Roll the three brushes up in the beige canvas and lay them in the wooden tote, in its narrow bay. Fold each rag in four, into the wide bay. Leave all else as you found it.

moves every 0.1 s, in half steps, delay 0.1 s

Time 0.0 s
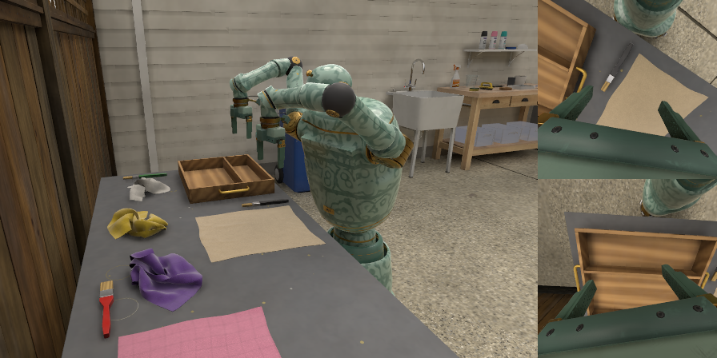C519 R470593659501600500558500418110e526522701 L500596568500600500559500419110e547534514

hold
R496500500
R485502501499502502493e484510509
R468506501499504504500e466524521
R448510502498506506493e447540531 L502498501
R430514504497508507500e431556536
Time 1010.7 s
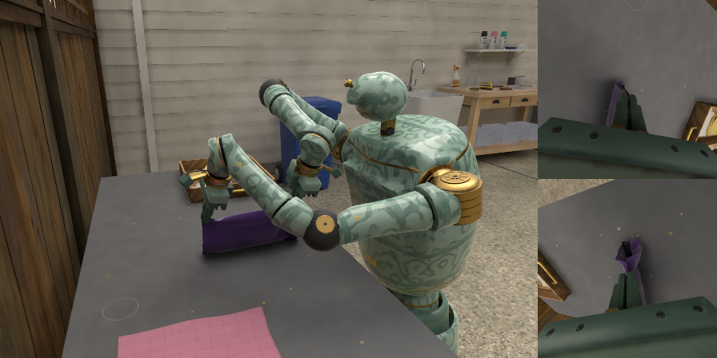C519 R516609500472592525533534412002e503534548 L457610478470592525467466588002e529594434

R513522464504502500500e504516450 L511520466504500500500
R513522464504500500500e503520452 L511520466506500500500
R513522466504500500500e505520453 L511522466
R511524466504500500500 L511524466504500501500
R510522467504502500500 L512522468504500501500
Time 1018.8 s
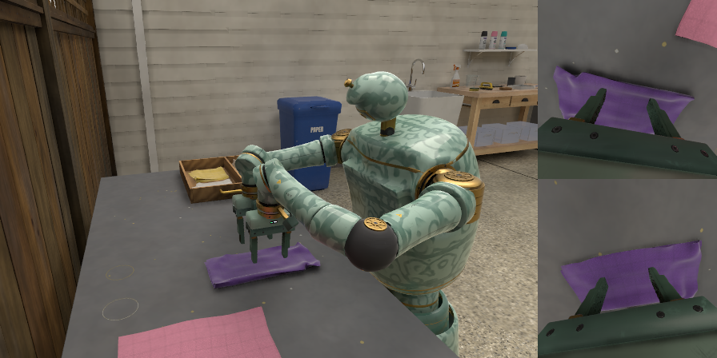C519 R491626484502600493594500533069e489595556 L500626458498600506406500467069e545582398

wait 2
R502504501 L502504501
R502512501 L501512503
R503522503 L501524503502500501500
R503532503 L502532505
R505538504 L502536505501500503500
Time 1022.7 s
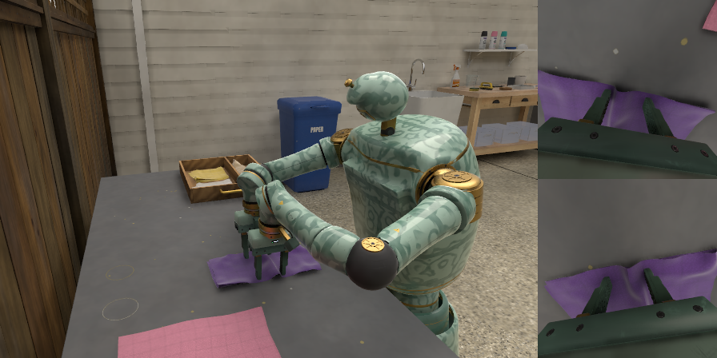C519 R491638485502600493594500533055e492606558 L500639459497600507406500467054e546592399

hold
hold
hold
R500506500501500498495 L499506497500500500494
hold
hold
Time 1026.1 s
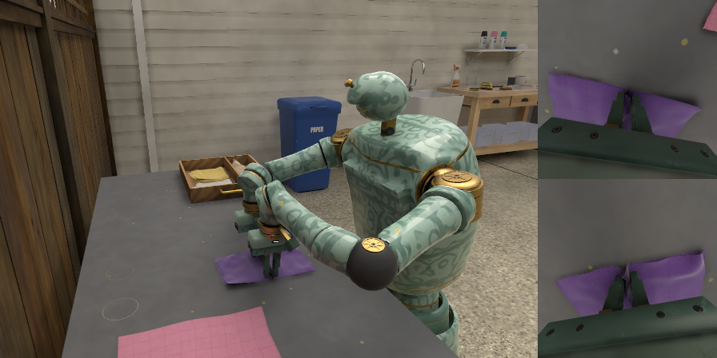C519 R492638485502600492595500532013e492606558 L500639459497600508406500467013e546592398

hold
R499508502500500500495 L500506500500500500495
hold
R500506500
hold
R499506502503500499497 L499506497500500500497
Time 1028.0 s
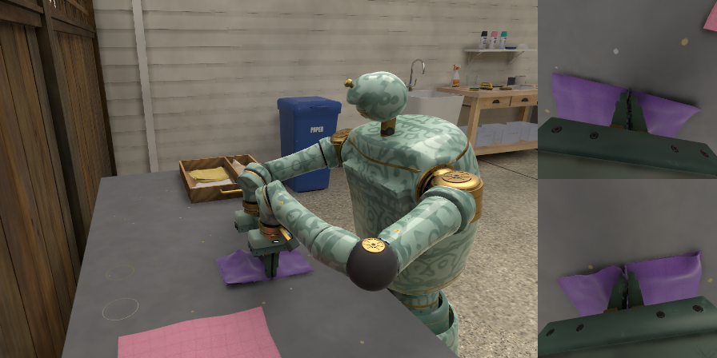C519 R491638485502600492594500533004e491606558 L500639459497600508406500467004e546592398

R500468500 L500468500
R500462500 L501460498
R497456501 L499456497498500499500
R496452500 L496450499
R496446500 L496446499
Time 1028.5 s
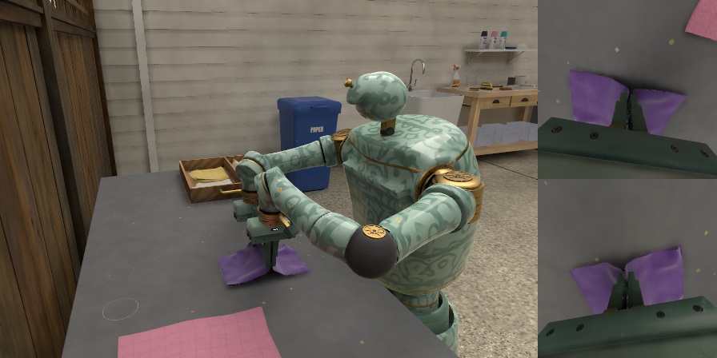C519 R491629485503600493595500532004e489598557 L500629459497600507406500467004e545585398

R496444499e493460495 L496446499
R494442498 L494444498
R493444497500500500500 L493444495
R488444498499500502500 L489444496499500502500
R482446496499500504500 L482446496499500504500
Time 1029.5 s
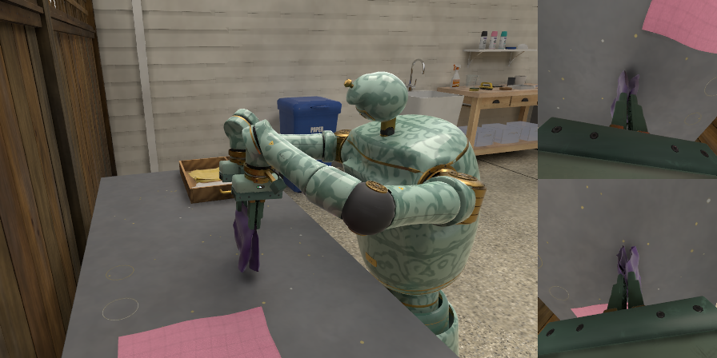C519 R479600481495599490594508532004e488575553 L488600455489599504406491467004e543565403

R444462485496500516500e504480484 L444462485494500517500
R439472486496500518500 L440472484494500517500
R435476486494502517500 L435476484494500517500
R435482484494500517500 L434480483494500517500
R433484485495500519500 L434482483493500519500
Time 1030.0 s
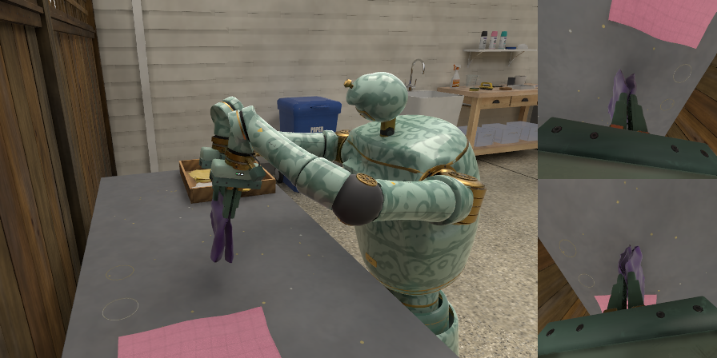C519 R465593477483598486593520532004e489572548 L474593451478597500408479468004e540564408

R439486486496500518500 L440484484496500518500
R449488489496502516500 L449488487496500516500
R462492492498502512500e505514481 L463492490496500511500
R476496495499500508500 L477494493497500507500
R488498498498500506500 L489496496498500506500
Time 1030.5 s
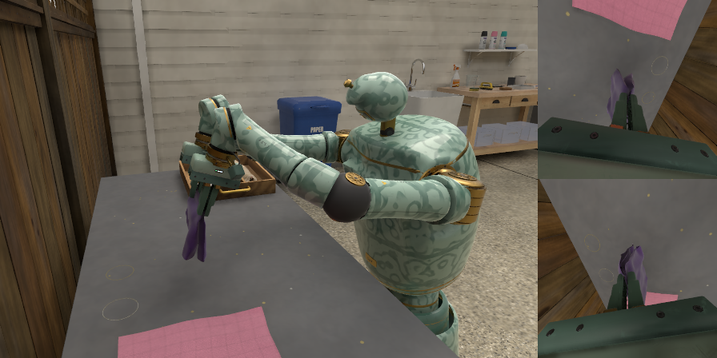C519 R451590474472594483590532531004e490575541 L460590448466594496411467470004e536566415

hold
hold
hold
hold
B500498500
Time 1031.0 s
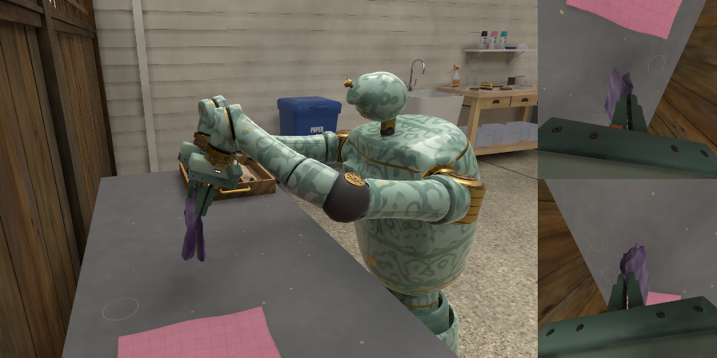C519 R451589473471594482589534530004e490575541 L460590448465594496411466470004e536566415

B500494500
B500488500
B499481500
B499475500
B499470500
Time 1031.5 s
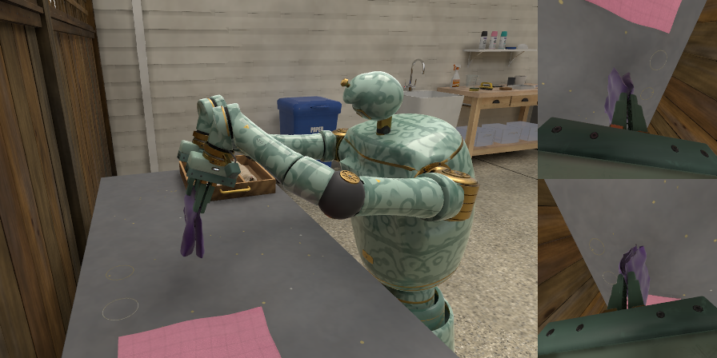C519 R449590481471594482589534530004e488575549 L458590455465594496411466470004e533566422

B499464500
B499457500
B499453500
B499448500
B498444500
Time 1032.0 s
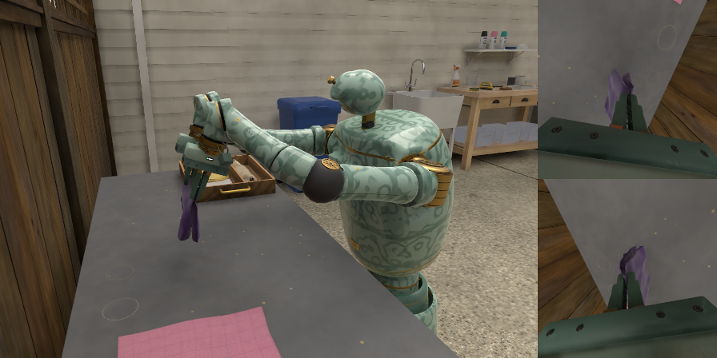C519 R443590499471594482589534530004e483575565 L452590474465594496411466470004e528566438

B498440500
B498436500
B499433500
B498431500
B498428500
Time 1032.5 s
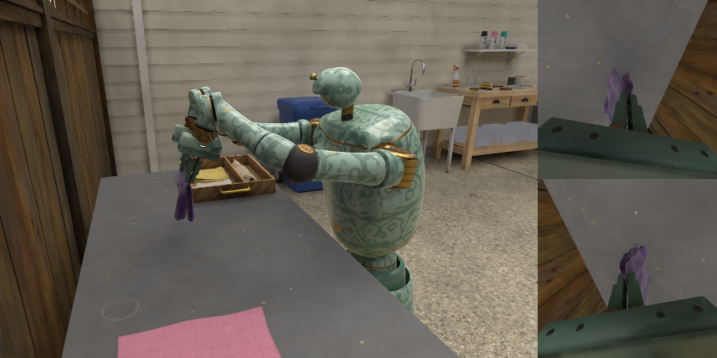C519 R433589531471594482589534530004e473575595 L442590505465594496411466470004e519566468

B498427500
B498426500
B498425500
B498426500
B498426500
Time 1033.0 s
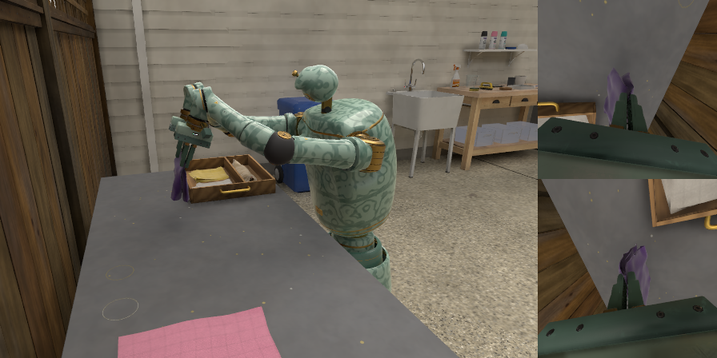C519 R421590568471594482589534530004e461575632 L430590542465594496411466470004e507566505

B498426500
B498429500
B498431500
B498432500
B499437500
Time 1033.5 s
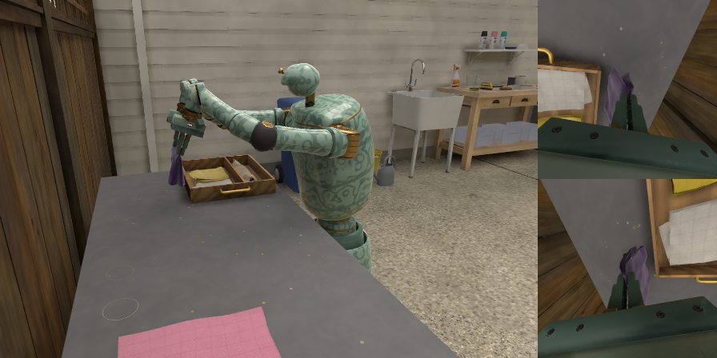C519 R410590604471594482589534530004e450575668 L419590578465594496411466470004e496566542

B499440500
B498444500
B498447500
B499452500
B499457500
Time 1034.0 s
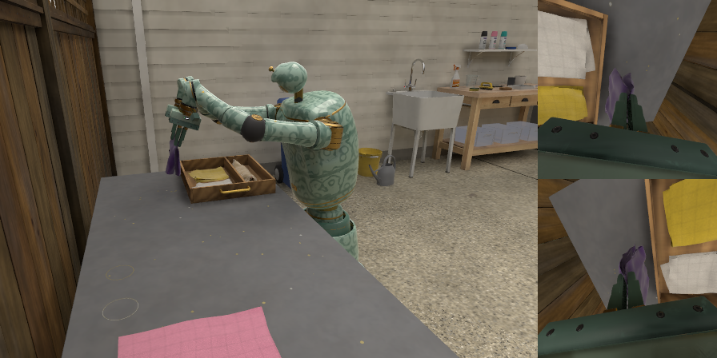C519 R401589633471594482589534530004e441575698 L410590607465594496411465470004e486566571

B499463500
B499469500
B499474500
B500480500
B500486500
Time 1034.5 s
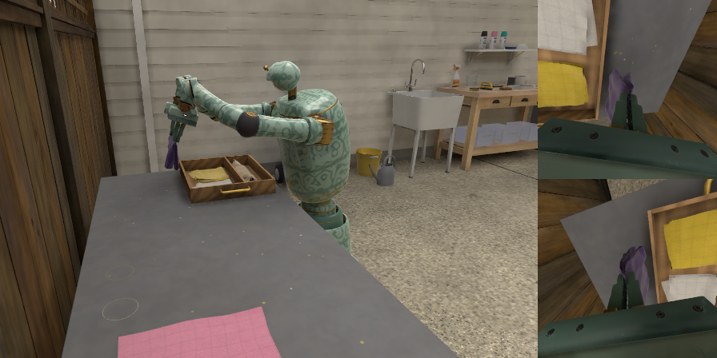C519 R395590649471594482589534530004e435575716 L404590623465594496411466470004e481566589

B500493500
hold
hold
hold
hold
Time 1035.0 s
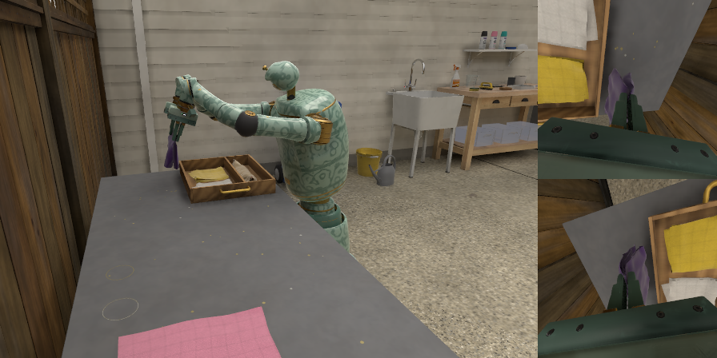C519 R394590651471594482589534530004e434575719 L403590625465594496411466470004e479566592

R502498501
hold
hold
hold
hold
hold
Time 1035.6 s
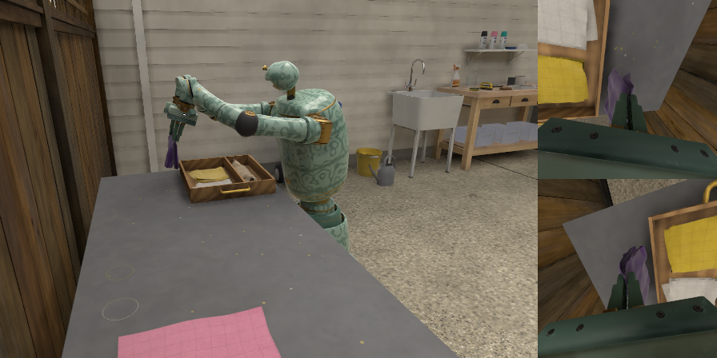C519 R395590651471594482589534530004e434575719 L403590625465594496411466470004e479566592

hold
R501502503 L501502503
R499508504 L499508504
R498518506 L498516506
R497524507 L497524507
R495530509 L496532509
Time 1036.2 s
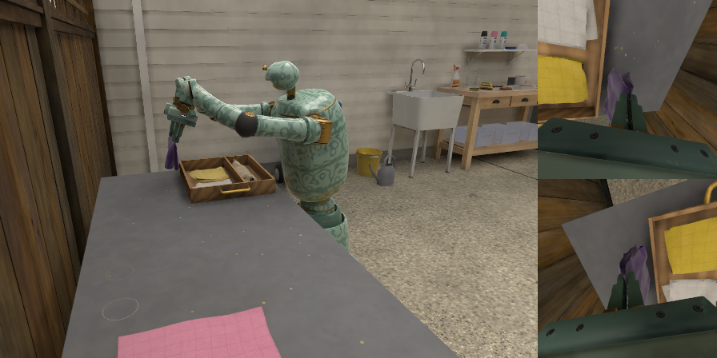C519 R394592651471594482589534530004e433577720 L403592626465594496411466470004e479567593

R494534511 L496534511
R496536509 L498536512
R500534511501500503500 L499534513500498500500
R508530512 L508528512
R519524512 L518524513499500502500
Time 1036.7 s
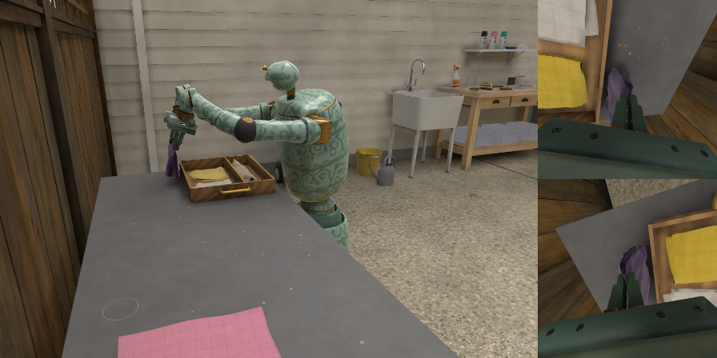C519 R393601654470594482589534530004e433584723 L402601628465594496411466469004e478573593

R529520513499500502500 L529520513
R537516514499498504500 L536516512499500502500
R539516515 L540514513499500504500
R540514513499500502500 L540516513
R538516512499500502500 L538518512499500502500
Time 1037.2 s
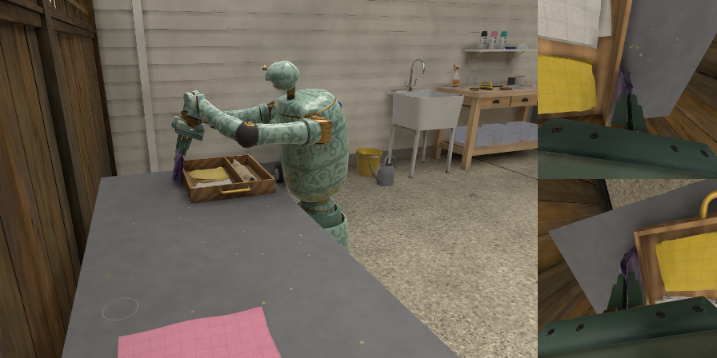C519 R400606657468593481588537531004e432589731 L409607632463593495412463469004e480576588

R536518512501500503500 L537518510499500502500
R534520511500500504500e502520518 L534520511499500504500
R533522510499500504500 L533522510499500504500
R531522509499500504500 L533522510499500504500
R530522511 L533522510
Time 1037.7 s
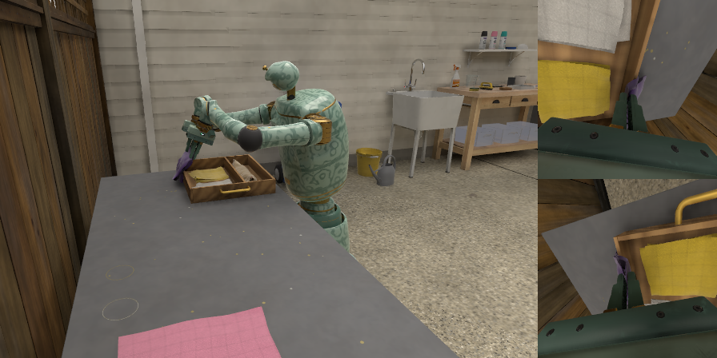C519 R409612660465591480587540530004e432593736 L418612635460591493413460470004e483578583

R533522510499500504500 L533522510499500502500
R533524510499500504500 L531522509499500504500
R530522511499500504500 L531522509499500504500
R529518509499500504500 L531520509499500504500
R529518509500500504500 L528516511499500504500
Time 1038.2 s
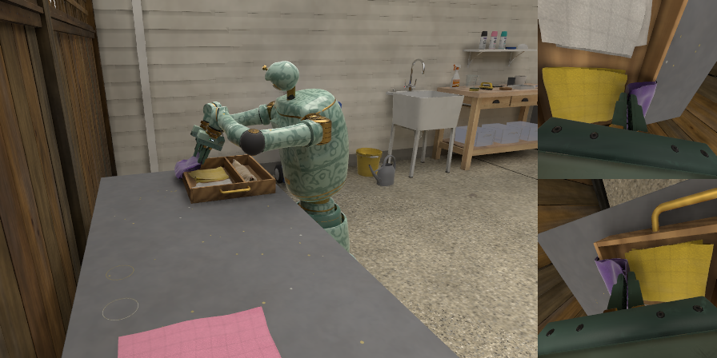C519 R417618663462590479585543530004e432597741 L426618638457590493415457470004e485581580

R526516510500500504500 L526514510499500504500
R526512510499500504500 L525514507499500504500
R527512508499500504500 L525512507499500504500
R527512508499500504500e504514506 L527512508498500506500
R524510509499500504500 L527512508
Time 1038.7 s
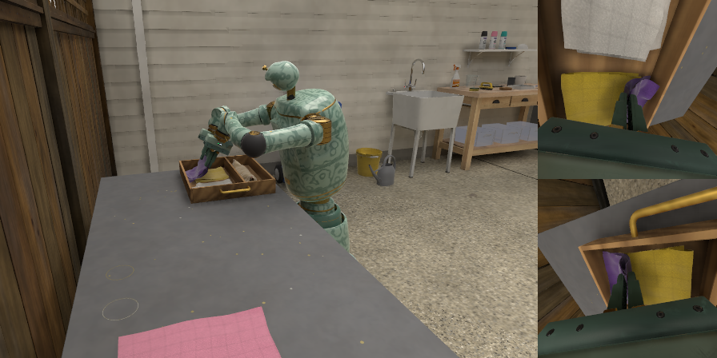C519 R424622665458588478583547529004e433599744 L432623640454588491416454470004e486582579

R522512508499500504500 L524512509499500504500
R522512508500500504500 L522510508499500504500
R521512506500500504500 L521512506
R519512505 L521512506499500502500
R519514507499500502500 L519512505499500502500
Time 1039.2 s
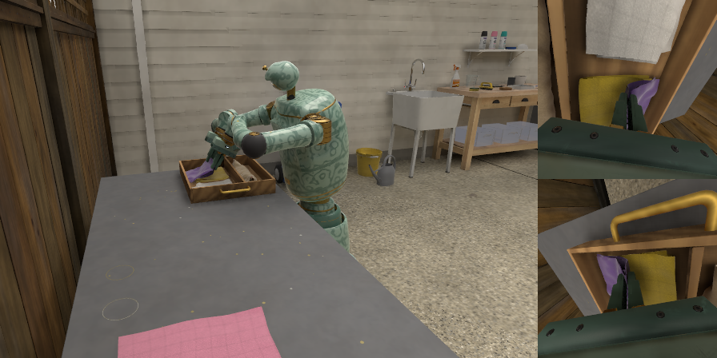C519 R429625668455586477582550529004e434601746 L438626642451587490418450471004e486583579

R517512506 L517512506
R515510506 L515512506499500502500
R513508505499500502500 L513510505
R511506504 L511506504
R507504503 L507502503
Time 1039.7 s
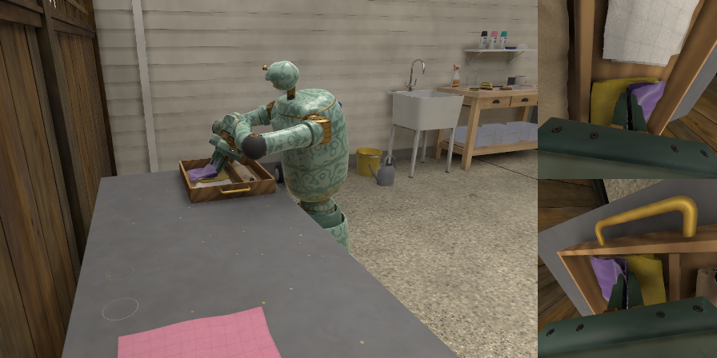C519 R433629669454586476581551528004e434603747 L442629644449586490419449471004e486584579

hold
L503500499
hold
hold
hold
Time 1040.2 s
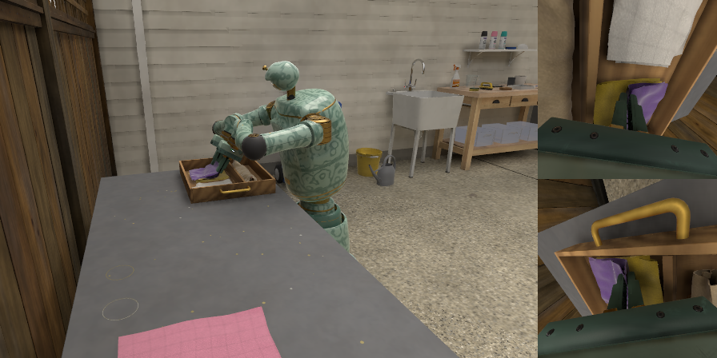C519 R434629669454586476581551528004e435603747 L443630644450586490419449471004e486585579

R500498500500500500510 L500498500499500502510
R500498500500500500504 L500498500499500502505
hold
R502500501 L502500501500500500506
R502500501500500500507 Le499508502
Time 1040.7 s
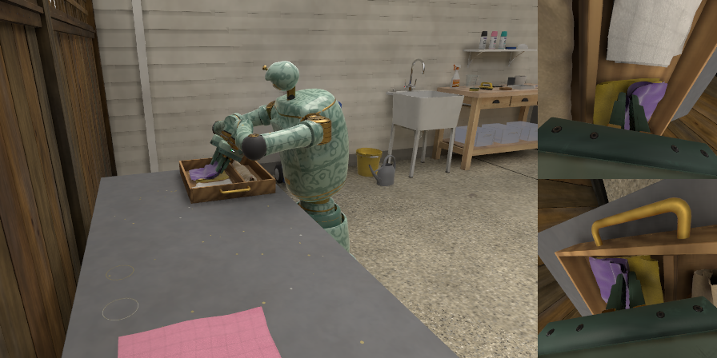C519 R434629669454586476581551528007e435603747 L443630644449585490419448472008e486585579

hold
hold
hold
R502498501499500502508 L502498501500500500507
hold
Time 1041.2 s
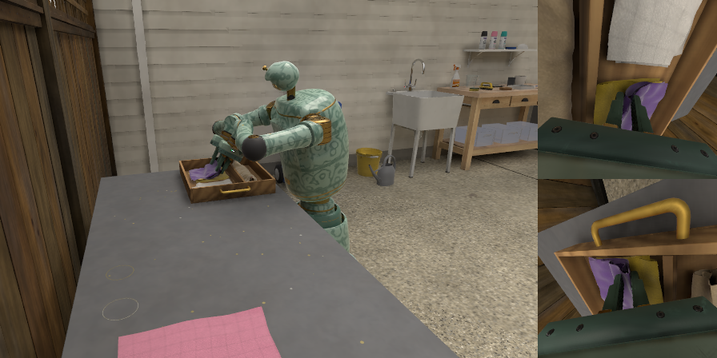C519 R434629669454585476581552528022e434604747 L443630644449585490419448472021e486586579

hold
hold
R502496501501500498500 L500496500
R502492501 L502492501
R502484501 L504484501499500497500
R504478501501500498500 L506478502
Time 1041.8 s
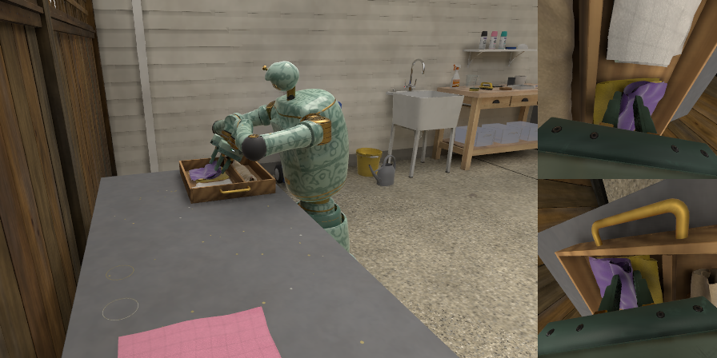C519 R434628669454586476581551528022e434602747 L443629644449586490419449472021e486584579

R506472502501500496500 L506472502501500496500
R506470502501500496500 L506470500501500496500
R501464503502500494500 L501464496502500494500
R496458505503502493504e494464500 L499458491502500494504
R488448508504500491500 L497450486503500493500
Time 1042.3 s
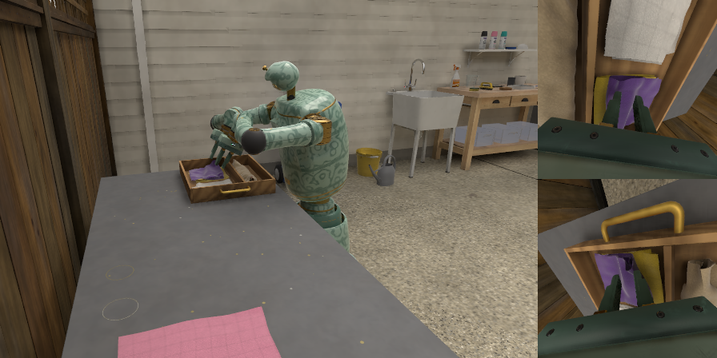C519 R435622670457587477583548529022e432595746 L444622644452587490417452471021e486579579

R483444511504500491503 L494444481502500490504
R478438513504500489500 L490440475502500488500
R477438515504500489500 L488438474503500486500
R478442513502500488500 L490442477504500489500
R482452513502500490503 L493452480504500491503e508480495
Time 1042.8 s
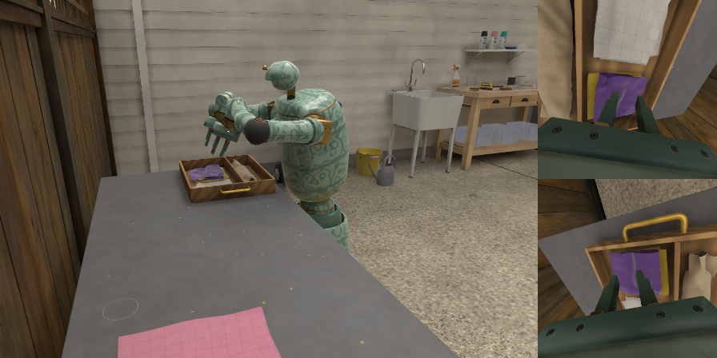C519 R430607673465592481587539530029e431582748 L442608638461592493413461470029e490569576

R486464508503500493500 L495464485502500494500
R492476503 L497478490501500496500
R497488503
L500496500
hold
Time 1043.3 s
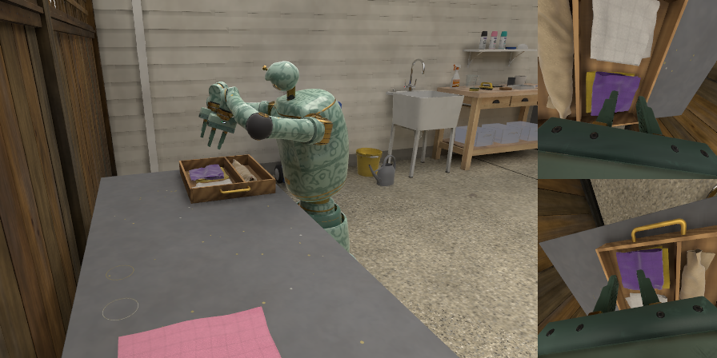C519 R427599674470594483589534531032e431576750 L441600635465594496411466469032e491565575

hold
hold
B500502500
B500506500
B500511500
B501515500
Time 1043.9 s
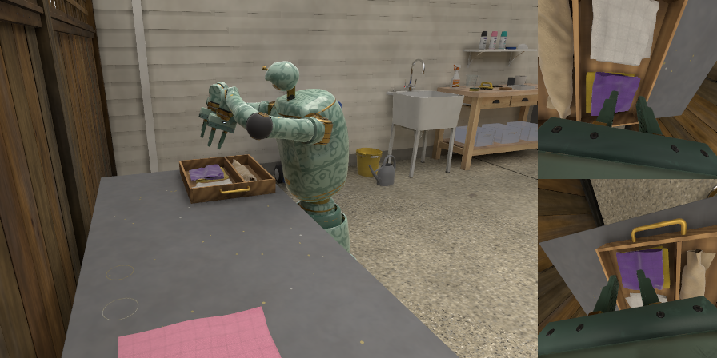C519 R427599674470594482589534531032e432576749 L441600634465594495411466469032e492565574

B501519500
B501524500
R503498499 L503498499 B501529500
B501533500
B501536500
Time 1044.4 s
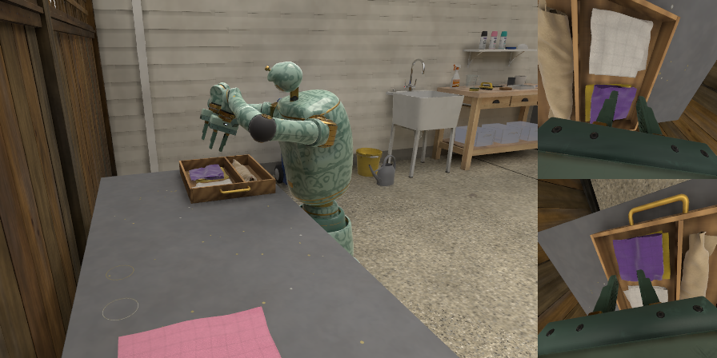C519 R431599661470594483589534531032e436576735 L445600622465594495411466469032e496565560

B501541499
B501545499
B501549500
B501552500
B502556499
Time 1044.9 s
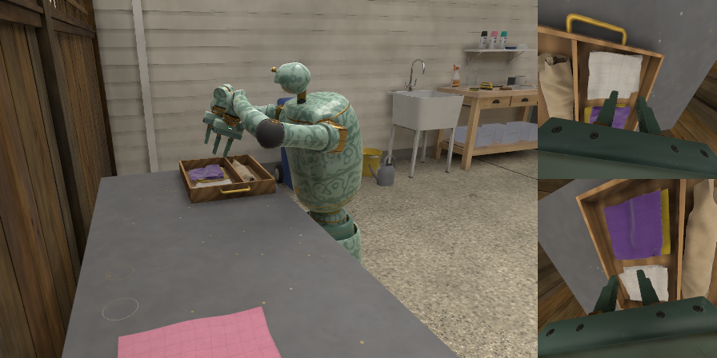C519 R437599642470594483589534531032e442576717 L451600603465594495411466469032e501565542

B502558499
B502561500
B502564500
B502566500
B502569500
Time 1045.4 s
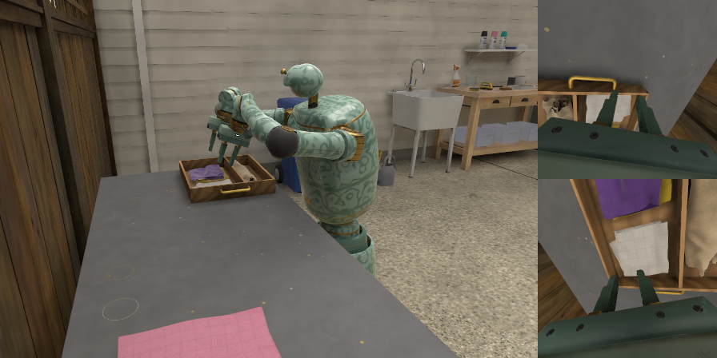C519 R448599609470594483589534531032e453576681 L461600570465594496411466470032e513565506

B502571499
B502573499
B502573500
B502576500
B502576499
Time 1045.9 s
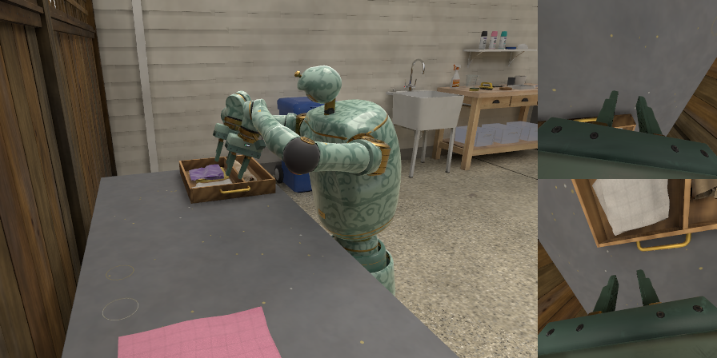C519 R458599577470594483589534531032e462576652 L471600538465594495411466470032e521565477

B503577499
B503577500
B502577500
B502578499
B502577499
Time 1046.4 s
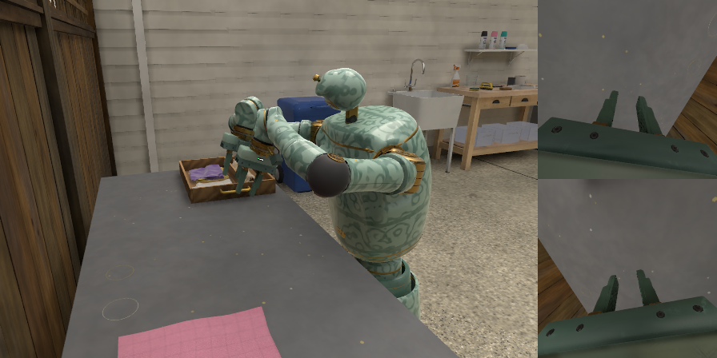C519 R471599535470594483589534531032e477576606 L484600495465594496411466470032e536565431

B502577499
B502576500
B502574500
B502572500
B502572499
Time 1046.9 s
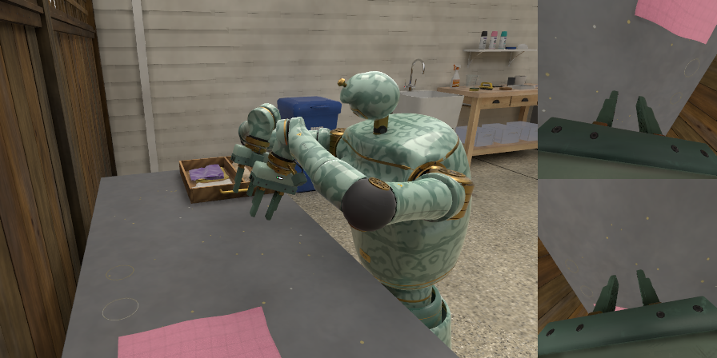C519 R482599497470594483589534530032e488576568 L496600457465594496411466470032e547565393

B502569499
B502567500
B502566500
B502561500
B502558500
